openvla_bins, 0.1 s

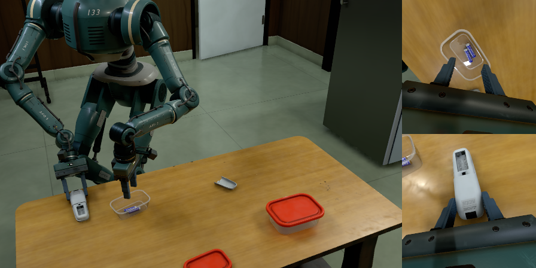R -437 214 1391, 29 93 -22, -92 21 -32, 49. L -231 180 1290, 2 86 50, -19 50 -85, 52. Base. Camera 1385, -2 -87 -50

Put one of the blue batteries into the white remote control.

128 128 128 128 128 128 90 129 131 130 128 157 146 121 128 128 128
